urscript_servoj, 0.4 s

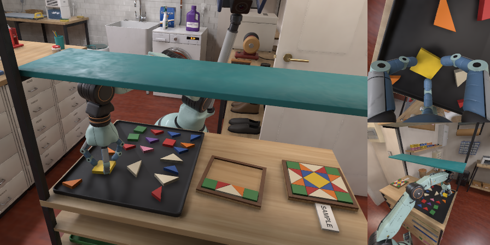R joints 81 43 48 14 87 -117, 138 -623 24, 0 0 -100, 82 57 1, 55, tips 0 -34 140, 32 16 138, -33 16 138. Torso joints 50. Base. Camera 776 -973 547, -59 66 -47, 73 69 4
servoj([1.4214, 0.7539, 0.8444, 0.2422, 1.5115, -2.0435])
rq_move(156)
set_thumb([0.000, -0.034, 0.140])
set_index([0.032, 0.016, 0.138])
set_middle([-0.033, 0.016, 0.138])
set_torso([0.050])
set_base([0.000, 0.000, 0.0000])

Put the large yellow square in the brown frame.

servoj([1.4229, 0.7545, 0.8318, 0.2421, 1.5232, -2.0422])
rq_move(183)
set_thumb([0.000, -0.030, 0.139])
set_index([0.022, 0.013, 0.135])
set_middle([-0.022, 0.013, 0.135])
set_base([0.000, 0.000, -0.0001])
